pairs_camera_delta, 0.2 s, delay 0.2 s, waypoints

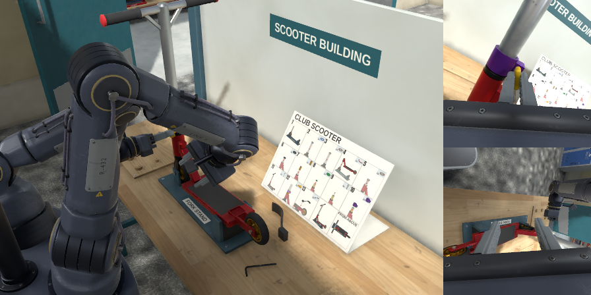R -71 59 1054, -49 36 79, -56 -83 2, 54. L -176 -48 1472, 84 -33 44, 46 0 -89, 8. Base. Camera 1723, -5 -84 -54

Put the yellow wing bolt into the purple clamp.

R: position x=-1 y=+0 z=+0 | L: position x=+1 y=+2 z=+1 rotation rx=-0.3 ry=+0.1 rz=+0.1 grip=+36 | base forward=+0 left=+0 turn_left=+0.0
